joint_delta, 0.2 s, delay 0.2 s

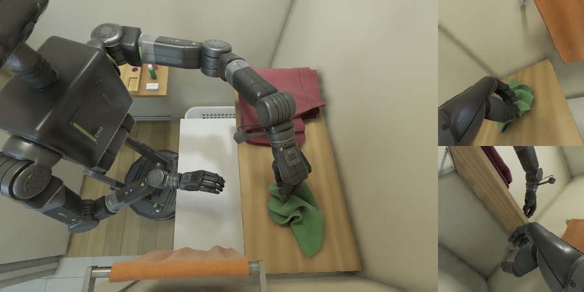R joints -1 15 -42 112 -80 -34 73, 452 -38 221, 89 4 -45, 43 25 87, 45, tips 15 17 124, 21 77 125, 4 77 125, -13 77 122, -28 79 110. L joints 86 16 -65 66 77 -57 -2, 633 -27 428, 18 -20 -96, -64 72 -27, 0, tips 17 -41 123, 24 -57 125, 5 -53 123, -10 -43 56, -22 -42 51. Torso joints 384. Base. Camera 490 -196 987, -10 38 -92, 95 31 3

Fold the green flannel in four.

R500500500500500500500501t500500500i500500500m500500500r500500500l500500500 L520516506528503465529500t501479491i497513495m500507496r500500500l500500500 B500500500
